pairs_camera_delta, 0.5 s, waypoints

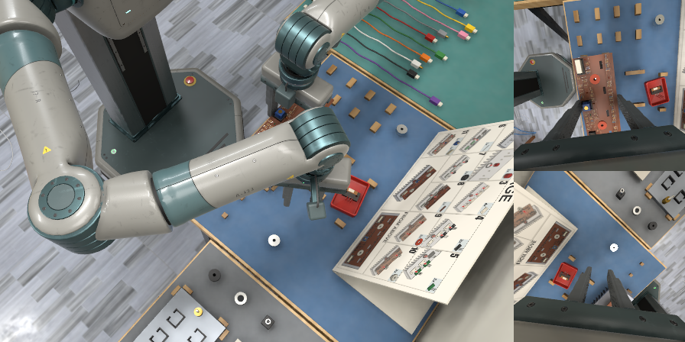R 83 56 851, -1 39 92, -99 -12 5, 38. L 71 -104 939, -1 39 92, 79 56 -24, 83. Base. Camera 920, 0 -40 -92

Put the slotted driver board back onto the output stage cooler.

R: position x=+0 y=+0 z=+0 | L: position x=-1 y=+2 z=+4 rotation rx=+0.0 ry=+0.7 rz=+1.8 grip=-10 | base forward=+0 left=+0 turn_left=+0.0
